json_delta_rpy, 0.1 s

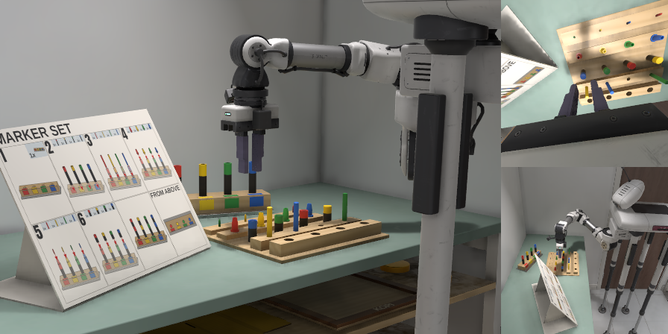R 616 83 156, 0 0 -100, -1 -100 0, 24. Base. Camera -597 1136 429, 74 -65 -17, -66 -76 1

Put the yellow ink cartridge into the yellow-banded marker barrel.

{"arm": {"position": {"x": -18.6, "y": 2.4, "z": -6.0}}}
